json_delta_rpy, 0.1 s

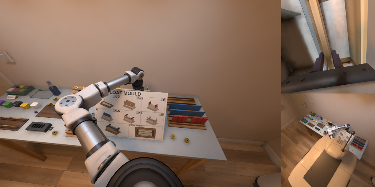R 755 82 952, 0 2 -100, 100 -1 0, 27. Base. Camera 252 8 1487, 73 7 -68, 10 -100 0

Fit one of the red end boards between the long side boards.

{"arm": {"position": {"x": -0.1, "y": 0.1, "z": 13.0}, "grip": 0.31}}
